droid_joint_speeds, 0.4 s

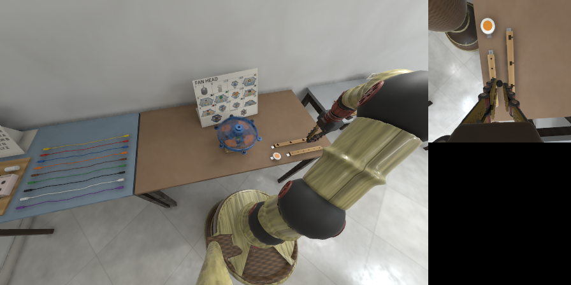R joints 50 7 29 92 0 51 -141, 387 -419 126, 0 -1 -100, 100 3 0, 15. Torso joints 116. Base. Camera 42 177 793, 51 -8 -86, -15 -99 0

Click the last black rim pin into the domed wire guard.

[-0.43, -0.41, 0.00, 0.36, 0.01, 0.06, 0.50, 1.00, 0.000, 0.000, 0.000, 0.000]
